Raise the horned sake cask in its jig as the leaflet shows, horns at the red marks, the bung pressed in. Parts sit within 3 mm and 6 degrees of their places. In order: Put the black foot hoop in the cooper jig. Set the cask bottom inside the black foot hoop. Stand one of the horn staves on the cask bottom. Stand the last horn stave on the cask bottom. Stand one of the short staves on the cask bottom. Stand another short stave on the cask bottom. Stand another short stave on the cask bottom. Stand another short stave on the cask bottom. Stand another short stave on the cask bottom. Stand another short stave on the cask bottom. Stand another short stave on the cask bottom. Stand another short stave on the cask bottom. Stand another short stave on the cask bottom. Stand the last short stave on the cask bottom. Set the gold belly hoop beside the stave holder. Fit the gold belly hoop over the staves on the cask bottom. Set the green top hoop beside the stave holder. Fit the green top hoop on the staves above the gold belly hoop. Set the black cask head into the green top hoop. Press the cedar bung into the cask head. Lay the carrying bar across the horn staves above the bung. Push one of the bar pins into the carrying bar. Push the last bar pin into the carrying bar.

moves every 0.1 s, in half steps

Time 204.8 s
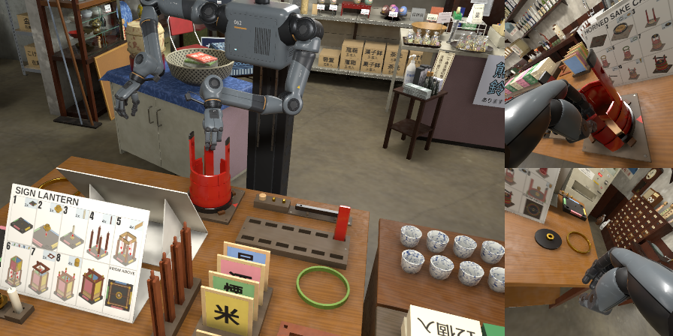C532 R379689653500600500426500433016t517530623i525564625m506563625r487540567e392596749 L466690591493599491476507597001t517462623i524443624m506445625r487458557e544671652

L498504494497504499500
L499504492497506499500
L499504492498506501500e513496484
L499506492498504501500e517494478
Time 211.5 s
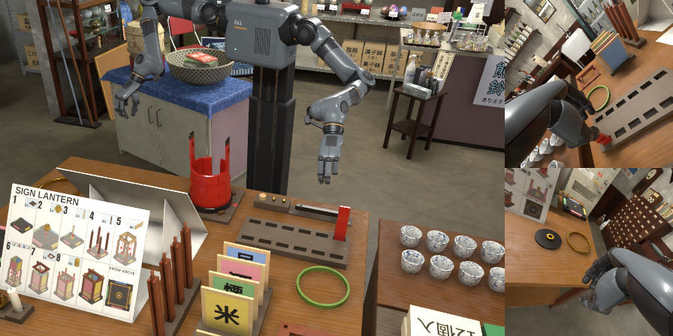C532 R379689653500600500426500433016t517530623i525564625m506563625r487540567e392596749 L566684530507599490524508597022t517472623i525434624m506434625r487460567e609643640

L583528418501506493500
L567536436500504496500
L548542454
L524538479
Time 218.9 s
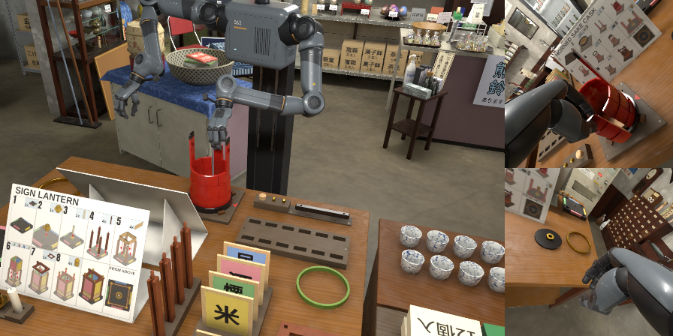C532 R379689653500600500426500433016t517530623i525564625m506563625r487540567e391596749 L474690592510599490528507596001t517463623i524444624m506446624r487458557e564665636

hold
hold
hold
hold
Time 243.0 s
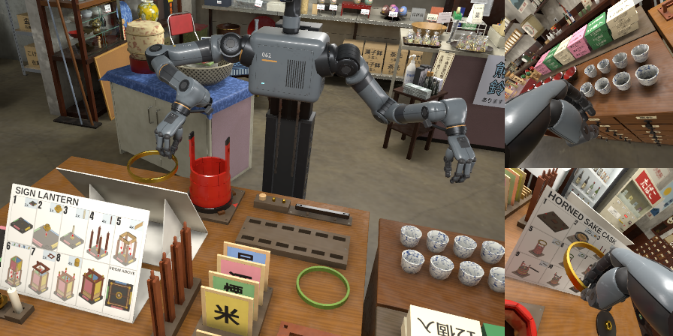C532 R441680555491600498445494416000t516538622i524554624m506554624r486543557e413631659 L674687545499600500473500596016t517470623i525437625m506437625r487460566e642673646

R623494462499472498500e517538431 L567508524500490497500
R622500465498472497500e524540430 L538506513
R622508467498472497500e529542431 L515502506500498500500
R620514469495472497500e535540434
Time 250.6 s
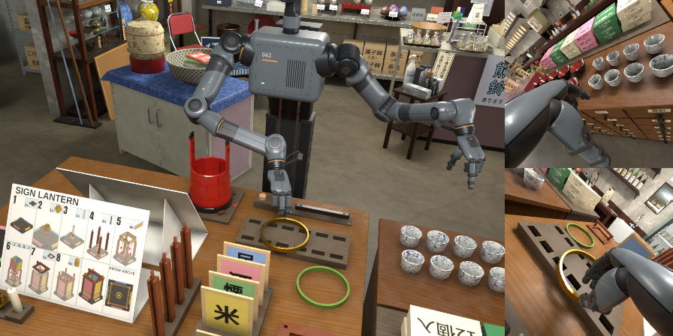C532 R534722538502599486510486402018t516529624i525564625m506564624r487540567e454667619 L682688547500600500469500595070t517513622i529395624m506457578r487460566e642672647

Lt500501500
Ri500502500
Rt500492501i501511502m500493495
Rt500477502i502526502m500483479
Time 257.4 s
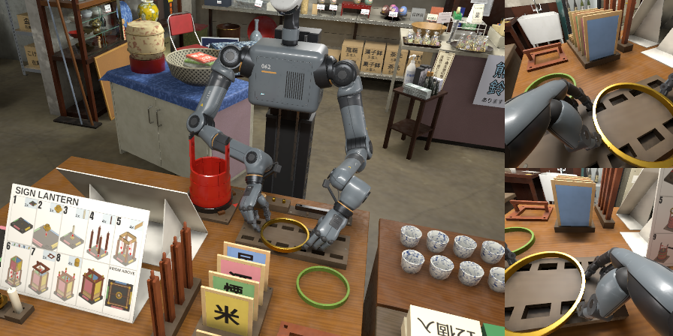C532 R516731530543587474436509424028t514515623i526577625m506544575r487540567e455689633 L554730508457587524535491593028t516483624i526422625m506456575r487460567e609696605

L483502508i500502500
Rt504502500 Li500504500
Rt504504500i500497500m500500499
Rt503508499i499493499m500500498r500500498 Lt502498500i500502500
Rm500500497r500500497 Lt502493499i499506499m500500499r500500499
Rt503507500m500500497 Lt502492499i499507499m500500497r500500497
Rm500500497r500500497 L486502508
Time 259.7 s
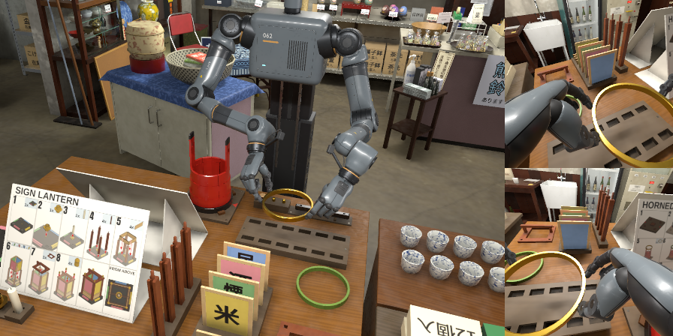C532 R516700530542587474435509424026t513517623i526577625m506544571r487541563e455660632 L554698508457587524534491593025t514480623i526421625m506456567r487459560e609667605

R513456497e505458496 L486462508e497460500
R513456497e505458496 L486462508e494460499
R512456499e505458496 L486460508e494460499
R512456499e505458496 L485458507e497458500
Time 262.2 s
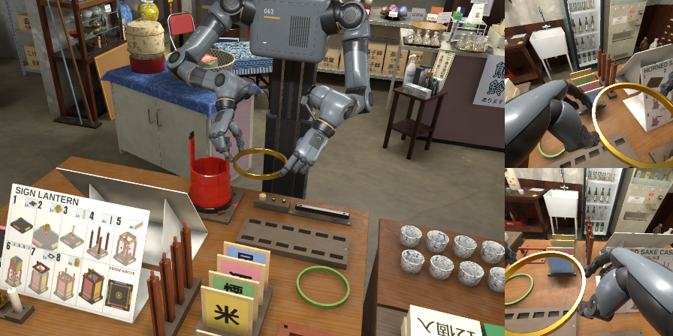C532 R490662528544587477440509420027t514517623i526578624m506544570r487541563e437629637 L529660509456587521528491596025t514479623i526421625m506455565r487458558e597645598

R441476542499484498500t503506500m500500497r500500497e445470556 L423478571502490503500m500500501
R445484546499482498500 L426484577501490502500t503498500e492514529
R447488552499482498500m500500498r500501498 L428490583501490502500t503499500i499504500m500501502r500501501e498514530
R451492554500480497500t504503500i500494499 L433494586501488502500m500501502r500501502e500514528
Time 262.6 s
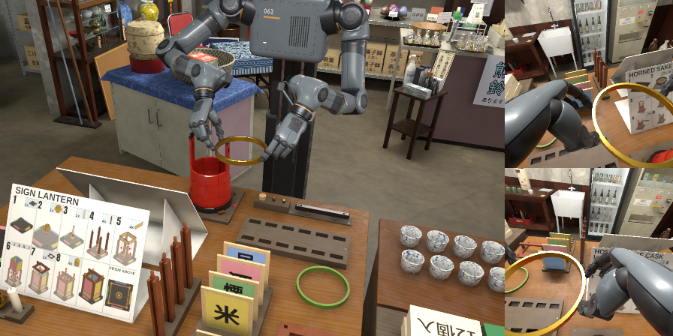C532 R475658539545587482448509415026t513518623i526578625m506544567r487541560e426621650 L516657523454587516518491598025t514480623i526421625m506455566r487458559e595648605

R455496556500480497500t504502500i500495499 L435498589502488503500t503500501i500503500m500501502e500512528
R458500556500480497500t504501500i500496499m500500501r500499501 L438500592502488503500m500500502r500501502e503508526
R460504559499478498500t503500500i500497500m500500502r500499502 L438502595500486503500t503500500m500500502r500500502e500508526
R463506560499476498500m500500503r500499503 L440508598501486502500i500502500m500500502e499506518
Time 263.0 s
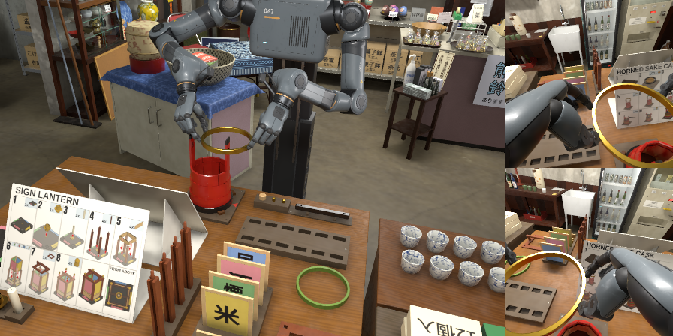C532 R463658551547587488460509409027t513518623i526578625m506544568r487541560e418610665 L505657541452587510505491599025t514480623i526421625m506456569r487459561e596651611

R466510560500476497500t504503500i500495500 L443510599501486502500t503501500m500500502r500500502e494506518
R469510560500478497500t504505500i500493499m500500499r500501500 L446510599501484502500t504499500m500500502e491504512
R473512559500478497500t504506500i499492499r500501498 L449512597502484503500t504495500i500507499m500500501e489502506
R480512552500480497500m500500498 L454512584500486503500i499508499m500500498r500500498e489500493
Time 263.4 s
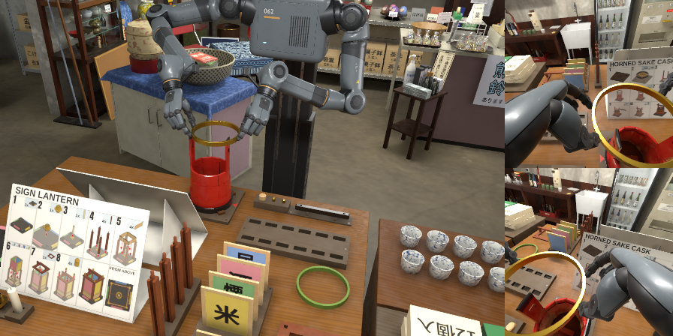C532 R453660564548587495473509404027t513517623i526578625m506544568r487542561e414595676 L496659561451587504491491599026t513481623i527420625m506456571r487459563e595651614

R488512543499484496500r500500498 L461510569500490503500e484500492
R498508530499488496500m500500499 L470508549501494502500e485498494
R505506519502490496500m500500499 L476504531501498502500m500500499e488498491
Rm500500498r500500499 L482500516r500500499e492498493
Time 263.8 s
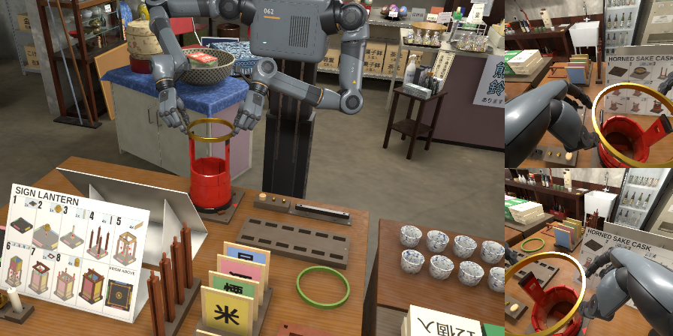C532 R448662571549587499481509402027t512518623i526578625m506544567r487542559e413586679 L491661571451587499483492598026t513481623i527420625m506456569r487459561e593651613

Rt505505500 Le495500497
Ri500493499 L488498504
Rt505504500 Lm500500499
Ri500494500m500500501
R514504502r500500501 L485500504r500499499
R513508500 L484504502
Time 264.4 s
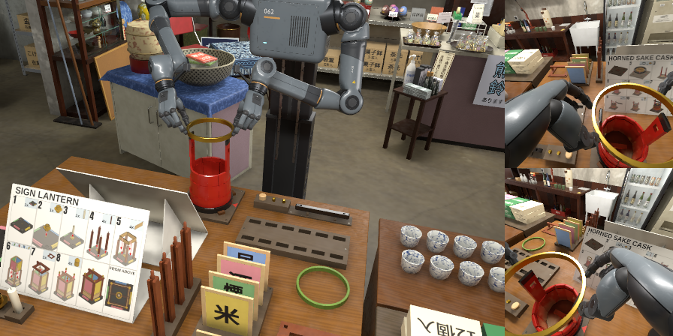C532 R448662571549587499482509402027t512518623i526578625m506544566r487542559e413586679 L491661572451587499483491598026t513481623i527420625m506456568r487459560e593651613

R512514499 L483510501
R512522499t505503500i500495499 L483518501
R514534499t505502500m500500501r500500501 L486528501
R516542500i500496499m500500502 L487538503
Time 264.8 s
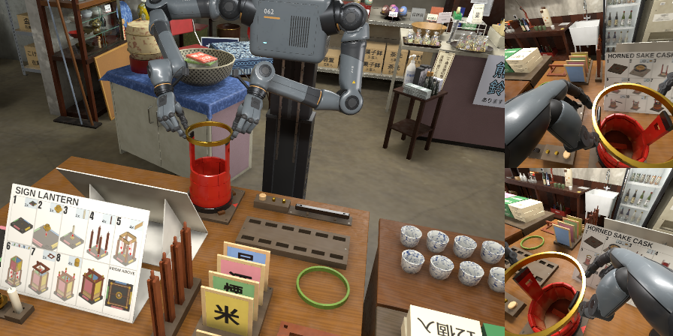C532 R447667571549587499482509402027t512517623i526578625m506544567r487542560e413590678 L490666571451587500483491598026t513481623i527420625m506456568r487458560e594651613

R516546500499498496500t505503500i500494500r500499502 L488544504
R516548500t505506500i500492500r500499500 L488546504e507500499
R516550500m500500499r500500499 L490548503e506498498
R518552501 L490548503e506500501
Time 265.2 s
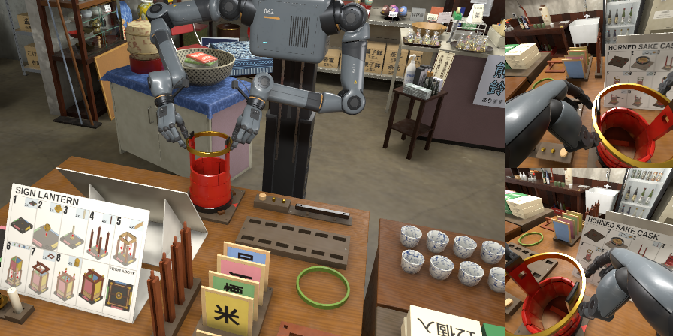C532 R447677571550587499482509402027t512517623i526578625m506544568r487541560e414597677 L490676571451587499483491598026t514481623i527420625m506456568r487458560e596652614

R518552501 L490548503e502500503
R517552502t505504500i500494499m500500499 L488548504e500500503
R516550500t505503500i500495499 L488546504e500500503
R516550500t505502500i500496499m500500501r500500501 L488546504e497500502
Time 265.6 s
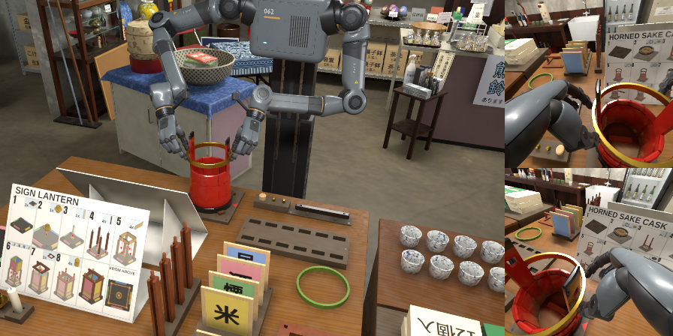C532 R447688571550587499482509402027t512517623i526578625m506544567r487541560e416605675 L490687571451587500483491598026t514481623i527420625m506456568r487458560e597652615

R516550500m500500502r500500502 L488548504e497500502
R516550500t505504500i500495500 L488548504e494502502
R516550500t505506500i500493500r500499500 L490544503e493502501
R516546500m500500499r500500499 L490540503501502502500e493500501
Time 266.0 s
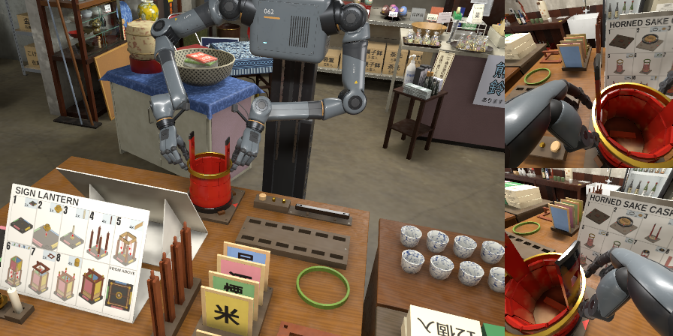C532 R447698571550587499482510402027t512517623i526578625m506544569r487541561e418611673 L490697571451587500483491598026t514481623i527420625m506456568r487458560e598652616

R516538500 L488534504e492500499
R516530500m500500498r500501499 L488526504
R516520500t505505500i500494499r500501499 L488514504
R516510500t505503500i500495499r500500499 L488506504
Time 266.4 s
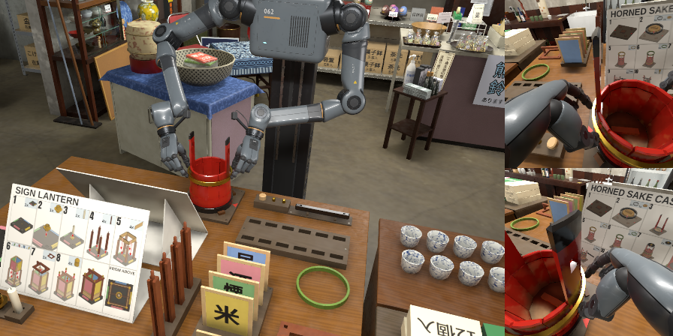C532 R447705571550587499482509402027t512517623i526578625m506544567r487542560e420615672 L490704571452588500483491598026t514481623i527420625m506456568r487458560e597652617

Rt505502500i500496499m500500501r500499501
Ri500497499m500500502
Rt505504500i500496499
Rt505506500i500493499
R514502499m500500499
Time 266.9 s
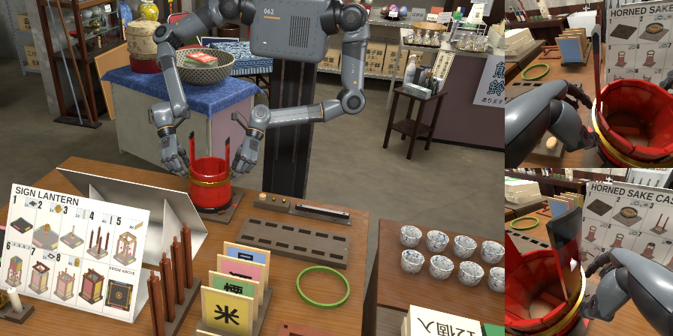C532 R447705571550587499482510402027t512517623i526578624m506544569r487541561e420615672 L490704571452588500483491598026t513481623i527420625m506456568r487458560e597652617

R514504499498498497500r500501499 L488496501498504501500
R514506499496498495500
R514508499498500494500 L487498500497502500500
R513510497498500494500 L487500500
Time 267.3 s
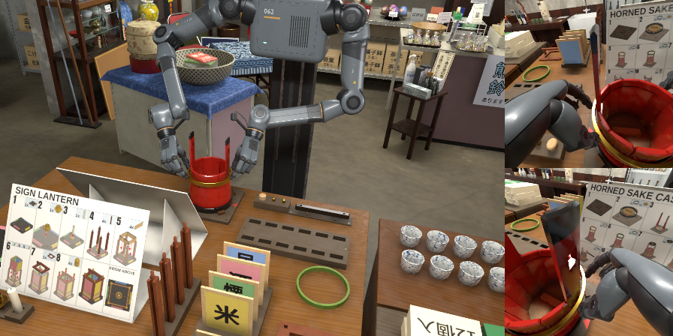C532 R447706570551586498482508402027t512517623i526577624m506544567r487542560e420615671 L490704571453588498483493598026t513480623i527420625m506456568r487458560e596652617

R514510499 L487502503
R514508499 L488504501
R516506500 L488504501m500500499
R516506500 L490502503
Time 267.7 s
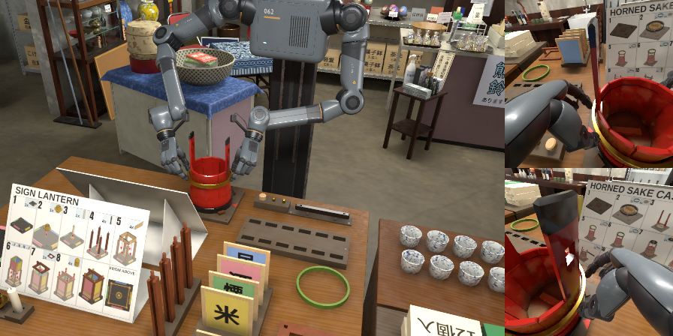C532 R447708570551586498482508402027t512517623i526577624m506544567r487542560e420616670 L490706571453588498483493598026t513480623i527420625m506456567r487458560e596652617

R516506500 L490500503
hold
R514502499 L488498501
hold
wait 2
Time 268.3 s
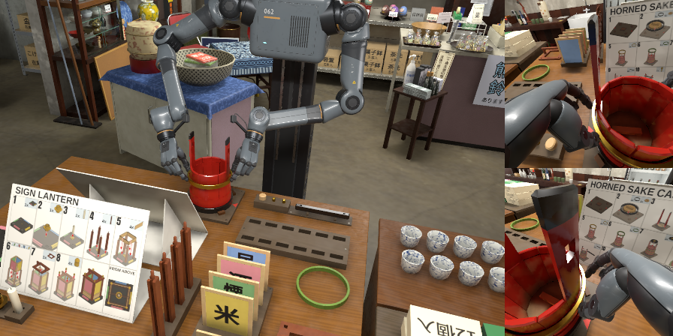C532 R447708570551586498482508402027t512517623i526577624m506544567r487542560e421616670 L490706571453588498483493598026t513480623i527420625m506456567r487458560e596652617

R514504499 L488500501
R514508499 L488504501
R516516500499498498500 L490514503
R516526500 L488524504
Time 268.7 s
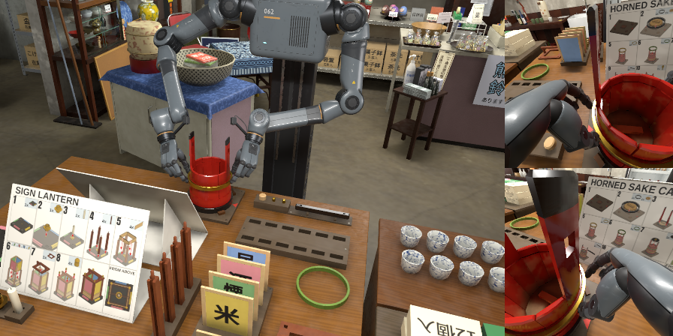C532 R447711570551586498483508402027t513517623i526577624m506544567r487542560e421617670 L490709571453588498483493598026t513480623i527420625m506456567r487458559e595652617

R516536500 L490532503
R514542499 L488536501
R514538499 L487532503
R514530499 L490524503
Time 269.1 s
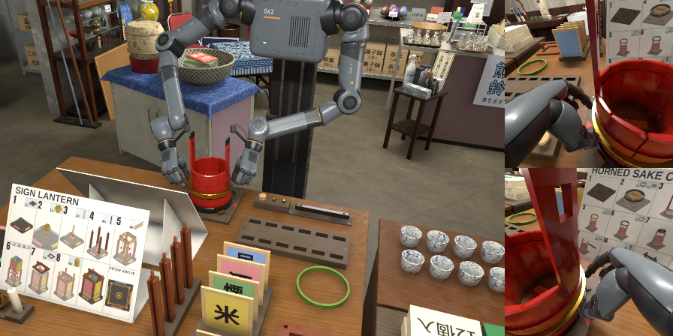C532 R447718570551586498483508402027t513517623i526577624m506544567r487542560e423621666 L490717571453588498483493598026t513480623i527420625m506456567r487458560e594653618

R516520500 L488514504
R516510500 L488506504e495498491
L487500503
hold
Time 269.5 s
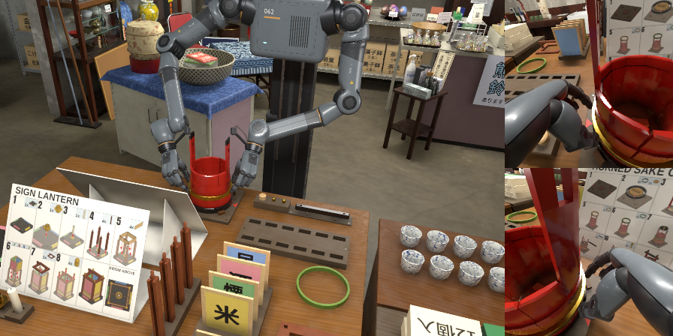C532 R447720570551586498483508402027t513517623i526577624m506544567r487542560e424622665 L490718571453588498483493598026t514480623i527420625m506456567r487458560e593652617

hold
R513504500 L490500503
R510504500t505504500i500496500m500500502r500499501 L492500503t504498500i500506500m500500502r500501501
R504502499t504499500i500500501m500500505r500499504 L500498503t503503500i500502500m500500505r500501505
R497500500t504496500i500503500m500500506r500499506 L507496502t503507500i500501500m500500506r500501506
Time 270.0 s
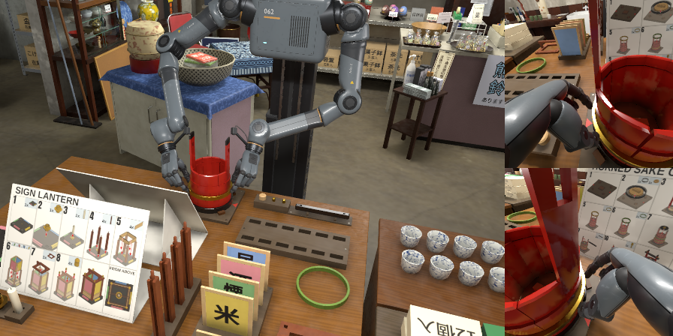C532 R447720570552586498483508402027t513517623i526577625m506544569r487541561e424622665 L491718571453588498483493598026t515481623i527421625m506456569r487459561e594652617

R484492500m500500505 L516490500t502507500i500499500m500500506r500501506
R474482500t503496501m500500503r500500503 L526482497t502506500
R469474499 L534476498t500503500i500499500
R469470499 L536472500t500501500
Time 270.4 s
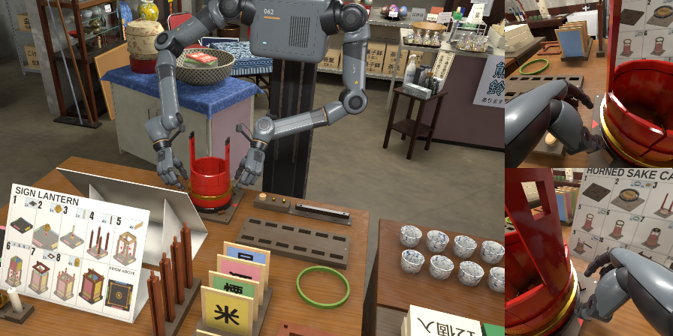C532 R442717570552585498483508402033t517512624i527580625m506544575r487541566e422620666 L495715571452588499484493598033t517488623i527420625m506456574r487460567e600652618

R472474500t500501500 L527474499
R483484501 L516482498t500499500
R492492499 L507492499
R497498500
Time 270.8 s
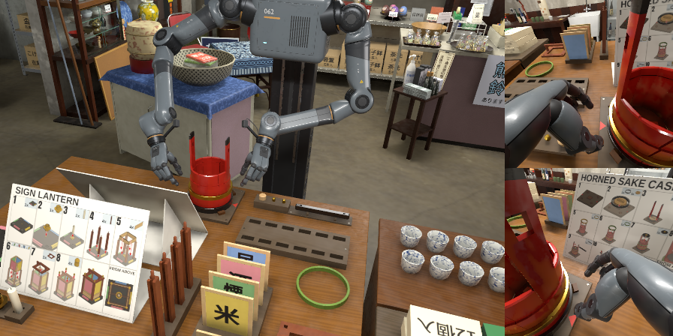C532 R438713570552585498483508402033t517512624i527580625m506544575r487541566e421617667 L500711571452588499484493598033t517488623i527420625m506456575r487460567e605652618

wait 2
Lt500501500i500499500m500500501
Lt500506501i501492501m500499512
Lt500515501i501485501m500489532
Lt500521499i502478499m500460546
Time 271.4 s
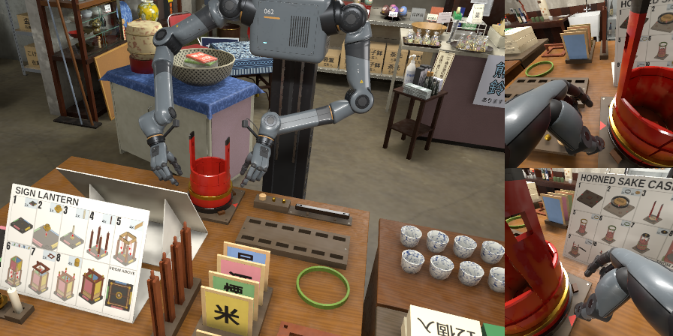C532 R438713570552585498483508402033t517512624i527580625m506544575r487541566e421617667 L500711571452588499484493598043t517494624i527412626m506456588r487460567e605652618

Lt500519498m500440537
Li501489498m500454518
Lm500473502
Lm500489499
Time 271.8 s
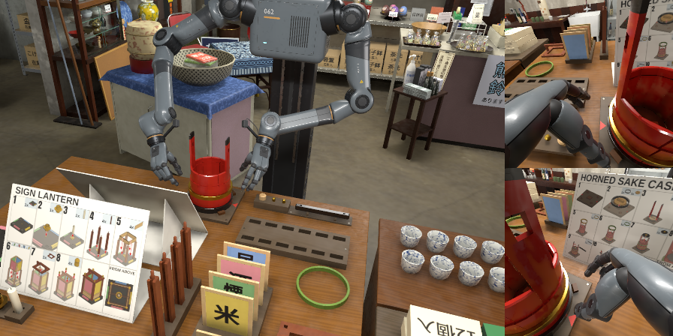C532 R438713570552585498483508402033t517512624i527580625m506544575r487541566e421617667 L500711571452588499484493598096t517512622i529395624m506400625r487460567e605652618

hold
R490496500 L504498492t500496502i499505501m500507500
R474488500 L513494477t500490502i499511501m500512500
R448476498503502500500 L527486453t500488501i499510500m500512500e522488473
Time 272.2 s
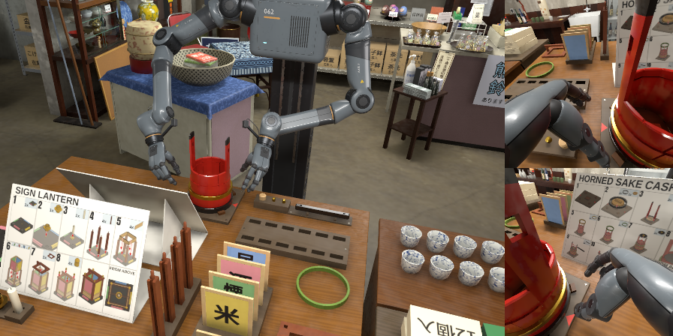C532 R435712570552585498483508402033t517512624i527580625m506544575r487541566e421617667 L501710569452588499484493598091t517509623i528401626m506402625r487460567e605651617

R416460497504504502500 L542478424t500488501i499508499m500511500e530482461
R395446499508508507500 L553472402500496497500i499507499m500512500e531478458
R388438504513516510500 L558468396502494493500i499511500m500512500e525476455
R391432510520524515500 L558466393503492490500t500497498i499511500m500512500e518474452
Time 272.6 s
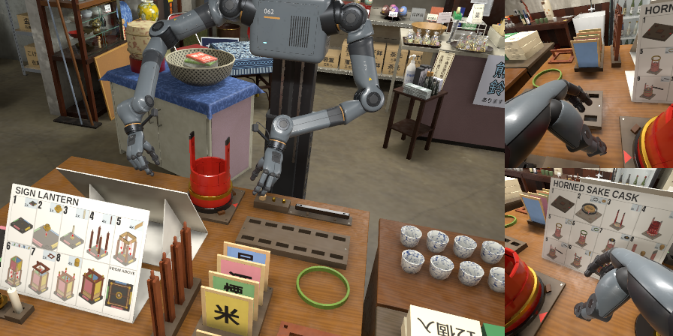C532 R415701570548588499476512404033t517512624i527580625m506544575r487541566e417609667 L511704549454589498482493598065t517497624i527413625m506416625r487460567e612647608

R398426519526532523500 L558468393501488489500t500493499i499511500m500512500e510474451
R410420528525538531500 L556468397502486486500t500490500i499511500m500512500e502476450
R427418537521540537500 L556468403503484485500t500489500i499512500m500512500e496476452
R443418545515542542500 L554468404502484483500t500489500i499511500m500506500e488476453
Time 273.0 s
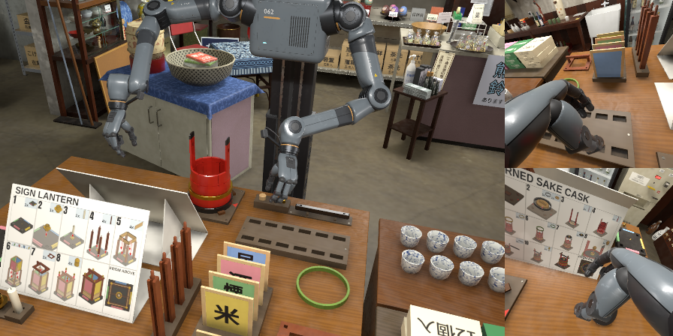C532 R394684576529596505448520417033t517512624i527580625m506544575r487541566e412590671 L524698527463593496471493596042t517488624i526427625m506431625r487460567e613641598

R458414556503544543500 L555468398501482479500t500489500i499506500m500504500e478474449
R473418557493540539500 L555468395503478475500t500489500i500504500e465472443
R485440542494530528500 L554468394501474469500t500499500m500502500e450468440
R491464525497518515500 L554472394498474466500t500492498i500506498m500505498r500500499e440464440
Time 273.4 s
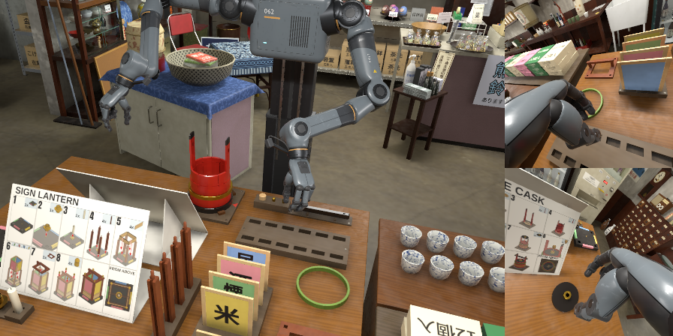C532 R386668587502600500423502436033t517512624i527580625m506544575r487541566e414574681 L536691504482598493456498590025t517476624i525434625m506435625r487460567e606635586

R495486509499508506500 L549482395496478470500t500497500i500501500m500501500r500499500
R498498501 L545492406496482472500t500494499i500502499m500502499
L533502436498486478500t500502501i500497501m500498501r500500501
L520506464502490486500t500499500
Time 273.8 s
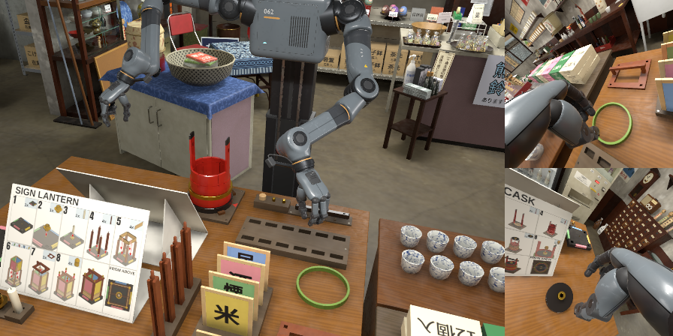C532 R385666588500600500421500439033t517512624i527580625m506544575r487541566e414571682 L546689484503600491444509582019t517472623i525437624m506437624r487459567e592628576

L510504487
L503500498m500499500
L500500500499500498500
Lr500500499
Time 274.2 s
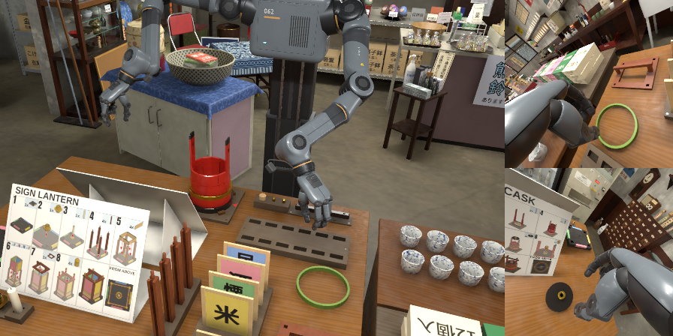C532 R386666588500600500421500438033t517512624i527580625m506544575r487541566e414571682 L548689483506599492442510581020t517472623i525435625m506435625r487460567e589626575

hold
R500502500 L500502500
R500508500e500512500 L501508502e503508500
R501520502e500524500 L501520502e503520500
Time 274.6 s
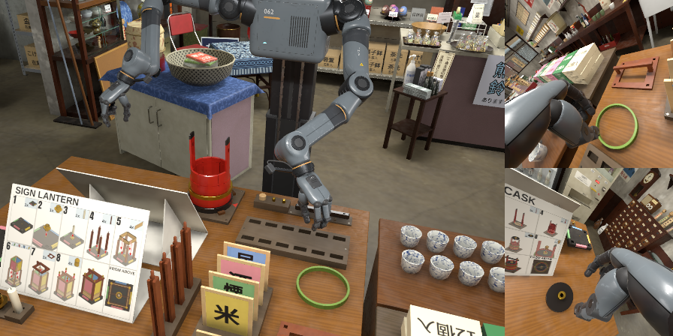C532 R386667588500600500421500438033t517512624i527580625m506544575r487541566e414572682 L548690483506599492442510581020t517472623i525435625m506435625r487460566e589627575

R501534502e500534500 L500534500e502534499
R500544500e499542498 L500544500e500542500
R499552498e499552498 L500552500e496544501
R500550500e499550498 L500552500e494542502
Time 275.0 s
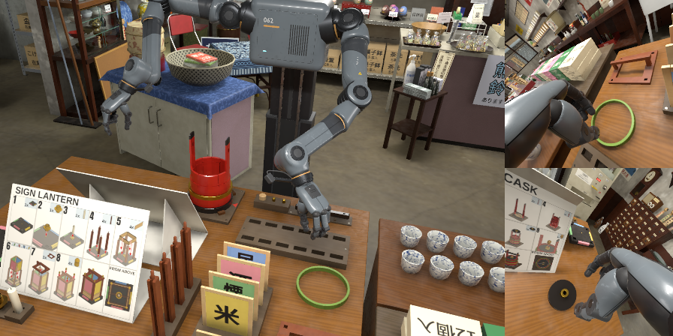C532 R386676588500600500421500438033t517512624i527580625m506544575r487541566e414582682 L548700483506599492442510581020t517472623i525435625m506435625r487460566e588635576

R501542502e500542500 L500542500e498540501
R500536500e500538500 L500536500e502540499
R500542500e499544498 L500540500e500542500
R500540500e500542500 L500540500e502542499
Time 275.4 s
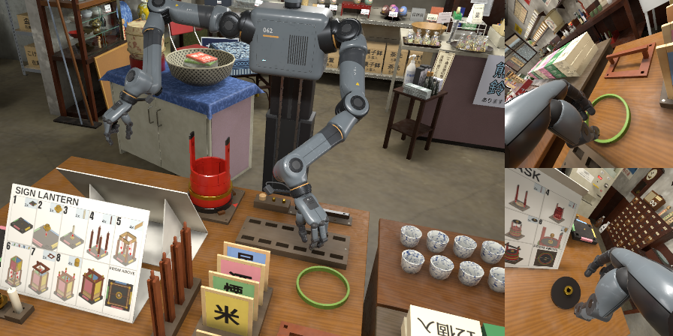C532 R386685588500600500421500438033t517512624i527580625m506544575r487541566e414591682 L548709483506599492442510581020t517472623i525435625m506435625r487460566e588644576

R500542500e500542500 L500542500e500542500
R500542500e500542500 L500542500e500542500
R503542500e499542498 L501542502e500542500
R501538502e500538500 L500538500e502540499
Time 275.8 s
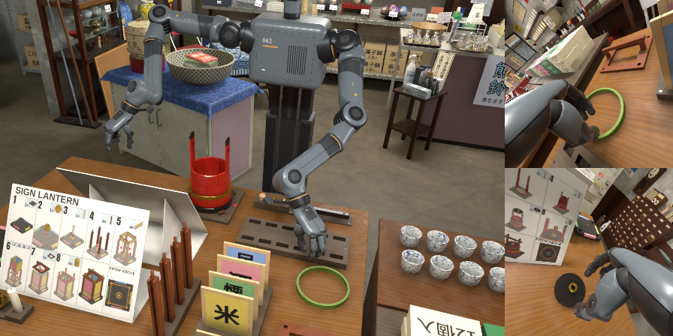C532 R386695588500600500421500439033t517512624i527580625m506544575r487541566e414600682 L548718483506599492442510581020t517472623i525435625m506435625r487460566e588653576

R500540500e500540500 L500540500e500542500
R500540500e500542500 L500540500e500542500
R500536500e500538500 L500538500e503540500
R500526500e502528499 L500526500e506538498
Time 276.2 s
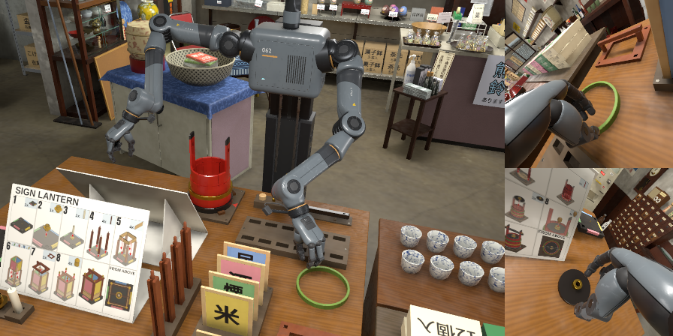C532 R385703588500600500421500439033t517512624i527580625m506544575r487541566e414609682 L548727483506599492442510581020t517472623i525435625m506435625r487460566e588662575

R500514500 L500512500e506522498
R501502502 Le503506500
hold
L501502502
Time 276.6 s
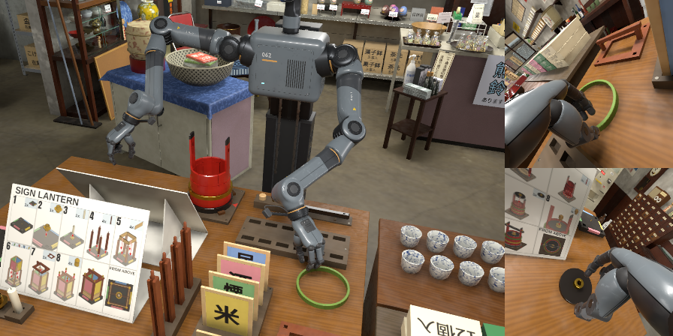C532 R386704588500600500421500438033t517512624i527580625m506544575r487541566e414610682 L548728483506599492442510581020t517472623i525435625m506435625r487460566e589665575

hold
hold
L500506503
L497514505
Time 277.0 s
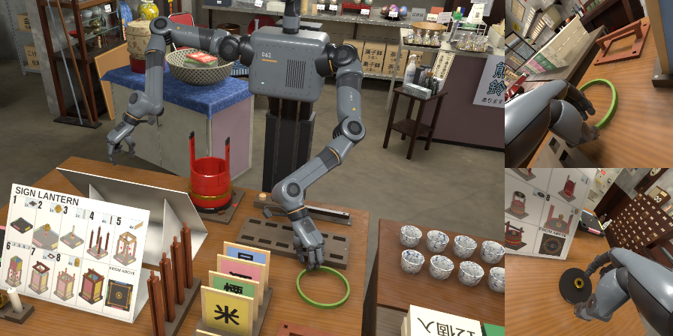C532 R386705588500600500421500438033t517512624i527580625m506544575r487541566e414610682 L548729483506599492442510581020t517472623i525435625m506435625r487460566e589665575

L497520505
L498522504
L498522501
L498516501
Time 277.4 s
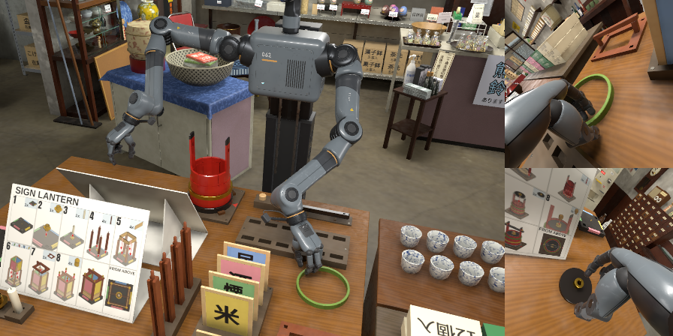C532 R386705588500600500421500439033t517512624i527580625m506544575r487541566e414610682 L547734484506599492442510581020t517472623i525435625m506435625r487460566e587666576

L500508500
hold
hold
Lt500497500i500504500m500503500
Lt500496500i499506500m500505500
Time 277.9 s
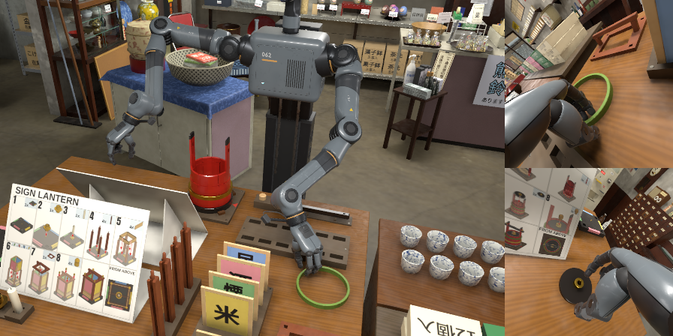C532 R386705588500600500421500438033t517512624i527580625m506544575r487541566e414610682 L547734484506599492442510581018t517471623i525436625m506436625r487460566e586666576

Lt500496500i499506500m500505500
Lt500496500i499506500m500505500
Lt500496501i499507500m500505500
Lt500497500i499507499m500505500
